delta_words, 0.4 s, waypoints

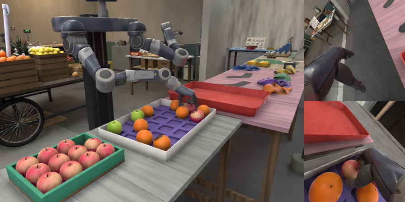R 203 407 1131, 16 99 4, 99 -16 -5, 42, tips 15 7 125, 15 85 126, 6 44 75, -10 41 66, -22 39 60. L 155 188 1732, 0 100 -1, -32 -1 -95, 96, tips 15 12 123, 21 -106 124, 4 -106 125, -13 -107 122, -28 -104 102. Base. Camera 1257, 0 31 95, 100 1 0

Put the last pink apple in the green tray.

R up 11 close 16t501518499i502483499m500500495r500500496l501501496 L right 0 B500500500
